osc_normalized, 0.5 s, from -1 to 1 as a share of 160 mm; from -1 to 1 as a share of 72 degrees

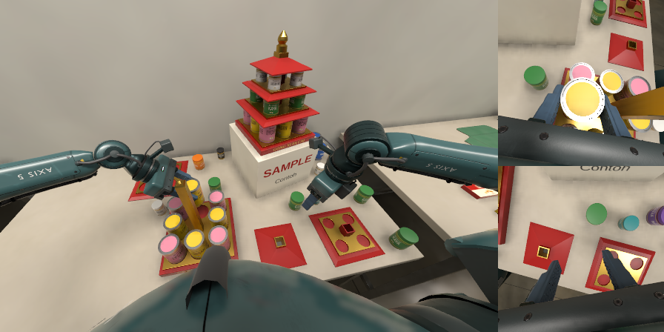R 343 -239 911, 15 8 -98, 50 -87 1, 63. L 445 98 895, 1 -67 -75, -100 -2 0, 52. Base. Head -10 44. Camera 110 -14 1290, 71 -12 -69, -17 -99 0

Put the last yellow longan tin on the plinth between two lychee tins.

[0.000, 0.000, 0.000, 0.000, 0.000, 0.000, -0.15, -0.002, -0.001, -0.342, 0.000, 0.000, 0.000, 0.25, 0.000, 0.000, 0.000, 0.000, 0.000]
